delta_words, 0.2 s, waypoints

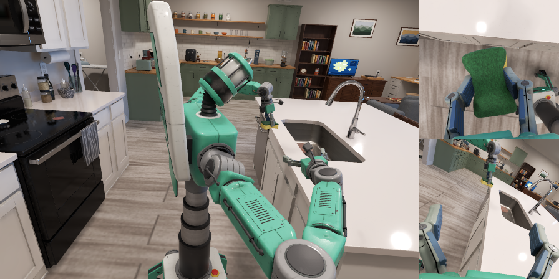R 364 386 806, 3 7 100, 97 -26 -1, 116. L 394 472 1407, 30 95 8, 25 0 -97, 42. Base. Camera 624, 2 39 92, 100 -4 0

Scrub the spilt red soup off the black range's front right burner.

R left 1 tipaway 0 L left 1 up 1 near 1 close 1 B485557566
